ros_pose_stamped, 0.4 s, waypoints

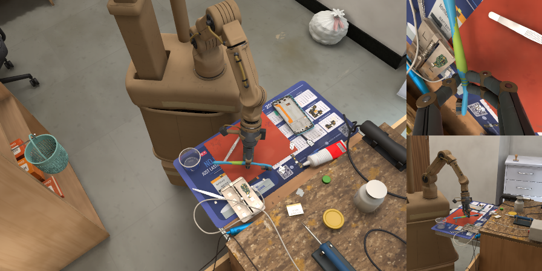R 231 -332 49, -1 -36 -93, -7 93 -36, 4, tips 0 -23 124, 10 -4 115, -10 -4 115. Camera 270 -796 981, -18 49 -85, 98 17 -10
pose: {position: {x: 0.2309, y: -0.3323, z: 0.0487}, orientation: {x: 0.036, y: -0.982, z: 0.184, w: 0.012}}
gripper: {position: 0.0044}
thumb: {thumb_x: 0.0000, thumb_y: -0.0230, thumb_z: 0.1241}
index: {index_x: 0.0097, index_y: -0.0042, index_z: 0.1149}
middle: {middle_x: -0.0097, middle_y: -0.0042, middle_z: 0.1149}

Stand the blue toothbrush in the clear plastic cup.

pose: {position: {x: 0.1978, y: -0.3329, z: 0.1073}, orientation: {x: 0.096, y: -0.947, z: 0.204, w: 0.230}}
gripper: {position: 0.0000}
thumb: {thumb_x: 0.0000, thumb_y: -0.0168, thumb_z: 0.1227}
index: {index_x: 0.0097, index_y: -0.0077, index_z: 0.1129}
middle: {middle_x: -0.0097, middle_y: -0.0077, middle_z: 0.1128}
